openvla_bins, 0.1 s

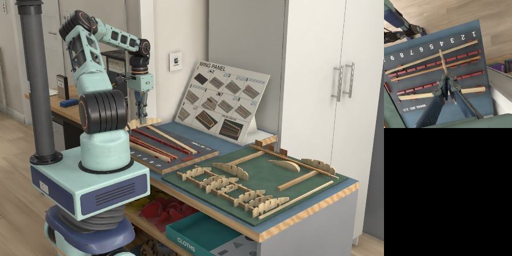R -195 -36 1911, 1 95 32, -66 -23 72, 2. Base. Camera 701, -1 -95 -33

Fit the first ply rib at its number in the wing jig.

116 124 143 128 128 128 0 128 128 128
